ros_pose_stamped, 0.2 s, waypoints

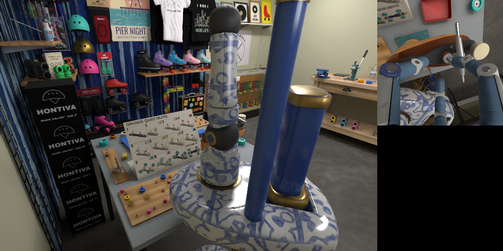R 87 -384 1089, -12 -15 -98, -99 -9 13, 44, tips 0 -30 146, 26 15 147, -26 15 146. Base. Camera 5 606 1424, 25 -88 -40, -96 -27 0
pose: {position: {x: 0.0870, y: -0.3841, z: 1.0890}, orientation: {x: 0.738, y: -0.668, z: 0.008, w: 0.098}}
gripper: {position: 0.0436}
thumb: {thumb_x: 0.0000, thumb_y: -0.0299, thumb_z: 0.1463}
index: {index_x: 0.0259, index_y: 0.0151, index_z: 0.1467}
middle: {middle_x: -0.0257, middle_y: 0.0147, middle_z: 0.1461}
base: {forward: 0.0000, left: 0.0000, turn_left: 0.000}

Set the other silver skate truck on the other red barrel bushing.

pose: {position: {x: 0.1410, y: -0.3498, z: 1.0889}, orientation: {x: 0.859, y: -0.502, z: -0.017, w: 0.101}}
gripper: {position: 0.0450}
index: {index_x: 0.0269, index_y: 0.0154, index_z: 0.1468}
middle: {middle_x: -0.0259, middle_y: 0.0151, middle_z: 0.1461}
base: {forward: -0.0001, left: 0.0000, turn_left: 0.000}
